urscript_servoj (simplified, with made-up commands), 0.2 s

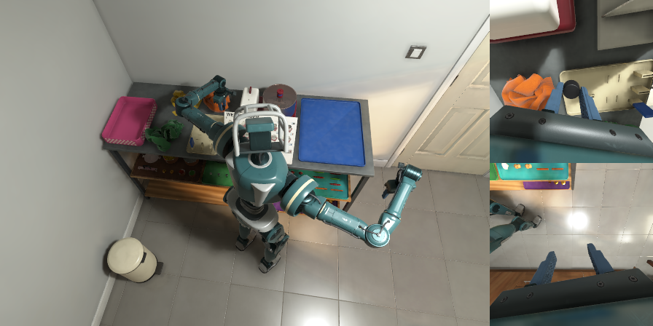R joints 87 80 -73 93 -89 104 -37, 408 -485 283, -1 0 -100, 76 -65 -1, 60. L joints 76 98 -88 92 91 -78 -81, 314 594 155, -1 0 -100, -96 -27 1, 31. Torso joints 494. Base. Camera -463 -465 1578, 35 39 -85, 71 -71 -4
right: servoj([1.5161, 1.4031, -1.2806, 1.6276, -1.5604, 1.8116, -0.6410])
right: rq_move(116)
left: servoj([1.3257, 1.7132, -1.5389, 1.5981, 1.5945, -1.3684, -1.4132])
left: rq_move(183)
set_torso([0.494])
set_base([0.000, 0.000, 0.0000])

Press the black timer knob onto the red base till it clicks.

left: servoj([1.3652, 1.6219, -1.4508, 1.5963, 1.5764, -1.4963, -1.3220])
left: rq_move(254)
set_base([0.000, 0.000, -0.0003])
